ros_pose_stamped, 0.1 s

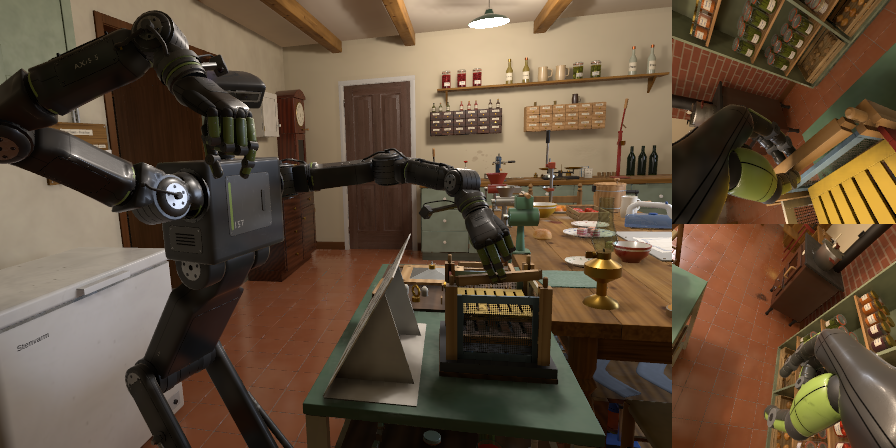R 375 -359 487, 0 0 -100, 100 0 0, 22, tips 15 21 124, 15 72 125, 6 43 74, -10 40 66, -21 39 60. L 676 101 232, 37 13 -92, -33 94 0, 12, tips 15 -34 125, 24 -60 126, 6 -61 125, -10 -41 65, -21 -39 58. Base. Camera 846 -871 514, -49 85 -17, 87 49 -4
right_pose: {position: {x: 0.3753, y: -0.3586, z: 0.4867}, orientation: {x: -0.707, y: -0.707, z: 0.000, w: 0.001}}
right_gripper: {position: 0.0216}
right_thumb: {thumb_x: 0.0146, thumb_y: 0.0211, thumb_z: 0.1242}
right_index: {index_x: 0.0152, index_y: 0.0720, index_z: 0.1251}
right_middle: {middle_x: 0.0060, middle_y: 0.0435, middle_z: 0.0744}
right_ring: {ring_x: -0.0100, ring_y: 0.0401, ring_z: 0.0659}
right_little: {little_x: -0.0213, little_y: 0.0393, little_z: 0.0595}
left_pose: {position: {x: 0.6764, y: 0.1007, z: 0.2318}, orientation: {x: -0.164, y: 0.966, z: 0.033, w: 0.196}}
left_gripper: {position: 0.0121}
left_thumb: {thumb_x: 0.0153, thumb_y: -0.0336, thumb_z: 0.1250}
left_index: {index_x: 0.0236, index_y: -0.0600, index_z: 0.1259}
left_middle: {middle_x: 0.0065, middle_y: -0.0613, middle_z: 0.1251}
left_ring: {ring_x: -0.0096, ring_y: -0.0406, ring_z: 0.0650}
left_little: {little_x: -0.0211, little_y: -0.0389, little_z: 0.0582}
base: {forward: 0.0000, left: 0.0000, turn_left: 0.000}

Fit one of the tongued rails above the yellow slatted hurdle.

right_pose: {position: {x: 0.3755, y: -0.3585, z: 0.4867}, orientation: {x: -0.707, y: -0.707, z: 0.001, w: 0.001}}
right_gripper: {position: 0.0215}
right_thumb: {thumb_x: 0.0148, thumb_y: 0.0210, thumb_z: 0.1242}
right_index: {index_x: 0.0150, index_y: 0.0722, index_z: 0.1251}
right_middle: {middle_x: 0.0060, middle_y: 0.0435, middle_z: 0.0745}
right_ring: {ring_x: -0.0101, ring_y: 0.0401, ring_z: 0.0659}
right_little: {little_x: -0.0210, little_y: 0.0393, little_z: 0.0597}
left_pose: {position: {x: 0.6768, y: 0.1002, z: 0.2345}, orientation: {x: -0.169, y: 0.966, z: 0.031, w: 0.193}}
left_gripper: {position: 0.0089}
left_thumb: {thumb_x: 0.0154, thumb_y: -0.0357, thumb_z: 0.1245}
left_index: {index_x: 0.0234, index_y: -0.0586, index_z: 0.1255}
left_middle: {middle_x: 0.0064, middle_y: -0.0609, middle_z: 0.1245}
left_ring: {ring_x: -0.0096, ring_y: -0.0406, ring_z: 0.0652}
left_little: {little_x: -0.0209, little_y: -0.0389, little_z: 0.0582}
